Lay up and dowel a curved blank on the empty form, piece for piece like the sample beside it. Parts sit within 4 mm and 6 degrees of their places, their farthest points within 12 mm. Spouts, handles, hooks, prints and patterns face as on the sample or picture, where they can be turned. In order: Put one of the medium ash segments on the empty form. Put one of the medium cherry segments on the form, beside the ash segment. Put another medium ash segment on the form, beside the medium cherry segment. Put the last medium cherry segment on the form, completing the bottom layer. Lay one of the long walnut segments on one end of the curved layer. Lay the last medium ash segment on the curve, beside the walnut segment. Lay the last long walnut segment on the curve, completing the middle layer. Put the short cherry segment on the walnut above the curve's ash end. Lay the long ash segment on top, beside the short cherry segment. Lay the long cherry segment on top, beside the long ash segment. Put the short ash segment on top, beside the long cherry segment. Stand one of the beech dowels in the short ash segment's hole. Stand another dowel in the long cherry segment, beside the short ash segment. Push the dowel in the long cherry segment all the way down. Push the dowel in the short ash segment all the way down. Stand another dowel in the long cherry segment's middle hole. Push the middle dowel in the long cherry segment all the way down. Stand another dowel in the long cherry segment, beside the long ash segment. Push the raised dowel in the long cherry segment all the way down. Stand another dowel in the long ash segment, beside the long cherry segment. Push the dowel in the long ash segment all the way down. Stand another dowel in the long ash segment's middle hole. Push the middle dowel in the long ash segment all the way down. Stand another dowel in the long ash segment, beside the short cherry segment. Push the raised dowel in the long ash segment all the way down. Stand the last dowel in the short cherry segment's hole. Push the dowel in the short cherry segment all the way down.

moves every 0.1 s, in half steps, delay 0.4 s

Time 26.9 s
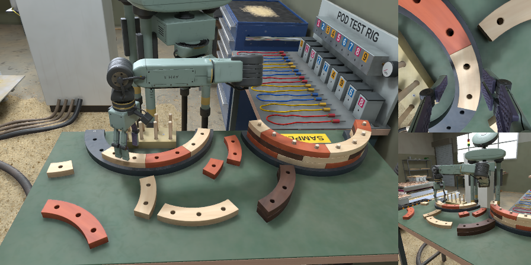C535 R457646435499600500454499411065e547593461

R633498534502564498500e587498622
R631502534500560498500e574498628
R631504532500554498500e562500631
R631510534502546498500e551498637
R629514533502538498500e540510630
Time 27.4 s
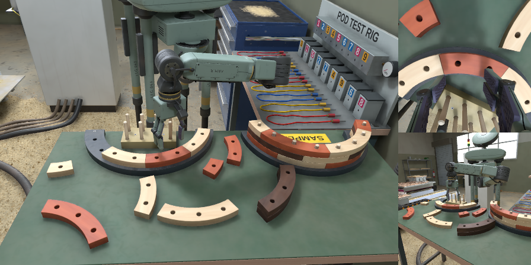C535 R490643443499600500411499454068e573599486

R618520530500524498500e525506620
R604526526e513500605
R575532519502502498500e509504575
R548532512
R521520504
